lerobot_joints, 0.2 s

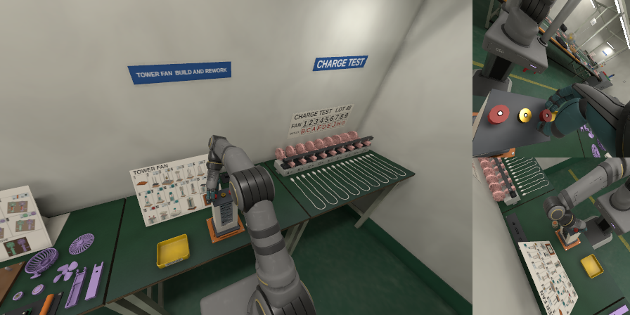R joints -3 35 -4 73 24 103 -145, 452 58 254, 0 0 -100, -80 60 0, 28, tips 13 19 105, 20 60 105, 6 60 105. Torso joints 570. Base. Camera 21 128 776, 75 -29 -60, -36 -93 0
{"j1.pos": -2.8, "j2.pos": 35.3, "j3.pos": -3.7, "j4.pos": 72.5, "j5.pos": 23.8, "j6.pos": 102.7, "j7.pos": -144.8, "grip.pos": 35, "thumb_x.pos": 13.0, "thumb_y.pos": 18.9, "thumb_z.pos": 104.5, "index_x.pos": 20.1, "index_y.pos": 59.6, "index_z.pos": 105.0, "middle_x.pos": 5.9, "middle_y.pos": 60.0, "middle_z.pos": 105.0, "t1.pos": 569.6, "forward.pos": 0.0, "left.pos": 0.0, "turn_left.pos": 0.0}

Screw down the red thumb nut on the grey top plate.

{"j1.pos": -2.9, "j2.pos": 35.3, "j3.pos": -3.8, "j4.pos": 72.6, "j5.pos": 23.8, "j6.pos": 102.6, "j7.pos": -144.7, "grip.pos": 28, "thumb_x.pos": 13.0, "thumb_y.pos": 22.9, "thumb_z.pos": 104.5, "index_x.pos": 20.1, "index_y.pos": 56.6, "index_z.pos": 105.0, "middle_x.pos": 4.9, "middle_y.pos": 56.0, "middle_z.pos": 105.0, "t1.pos": 569.6, "forward.pos": 0.1, "left.pos": 0.2, "turn_left.pos": 0.0}
